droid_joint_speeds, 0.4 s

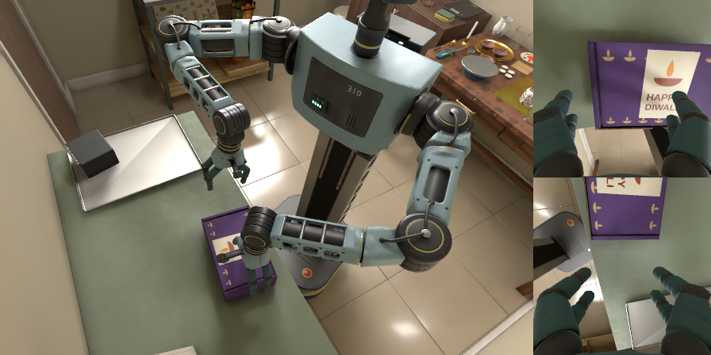R joints 87 53 -98 132 -105 85 -72, 363 -158 966, 10 -4 -99, 88 -46 11, 81, tips 18 -48 131, 19 49 131, -19 49 131, -19 -49 131. L joints 79 24 -96 88 -100 76 -52, 482 52 902, 2 -6 -100, -46 -89 4, 112, tips 18 72 128, 19 -72 128, -19 -71 128, -19 72 128. Torso joints 749. Base. Camera 731 248 1723, -48 -34 -81, -65 76 7

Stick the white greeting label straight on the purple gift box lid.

[0.00, 0.16, 0.02, 0.00, 0.05, -0.02, -0.17, 0.27, 0.000, 0.000, 0.000, 0.000, 0.000, 0.000, 0.000, 0.000, 0.000, 0.000, 0.000, 0.000, -0.08, -0.01, -0.06, -0.03, -0.08, -0.09, -0.01, 0.00, 0.000, 0.000, 0.000, 0.000, 0.000, 0.000, 0.000, 0.000, 0.000, 0.000, 0.000, 0.000, 0.000, 0.000, 0.000, 0.000]
